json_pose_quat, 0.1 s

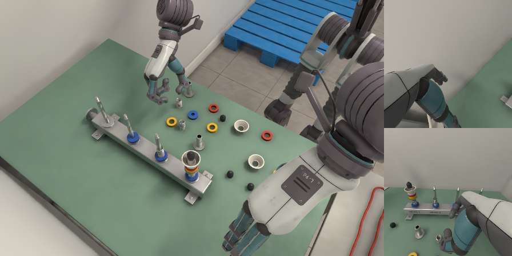R 599 -194 133, 0 46 -89, 100 -1 0, 18, tips 24 31 133, 26 85 135, 9 55 93. L 729 242 323, 0 0 -100, -100 0 0, 119, tips 21 13 152, 30 -130 154, 6 -130 154. Base. Camera 900 271 794, -35 -43 -83, -77 64 -2
{"right": {"position": [0.599, -0.194, 0.133], "rotation": [0.168, -0.691, -0.682, -0.168], "gripper": 0.018, "thumb": [0.024, 0.031, 0.133], "index": [0.026, 0.085, 0.135], "middle": [0.009, 0.055, 0.093]}, "left": {"position": [0.729, 0.242, 0.323], "rotation": [0.000, -0.707, 0.707, 0.000], "gripper": 0.119, "thumb": [0.021, 0.013, 0.152], "index": [0.030, -0.130, 0.154], "middle": [0.006, -0.130, 0.154]}, "base": [0.000, 0.000, 0.000]}

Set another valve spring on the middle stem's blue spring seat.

{"right": {"position": [0.598, -0.194, 0.088], "rotation": [0.169, -0.688, -0.685, -0.170], "gripper": 0.019, "middle": [0.009, 0.054, 0.092]}}
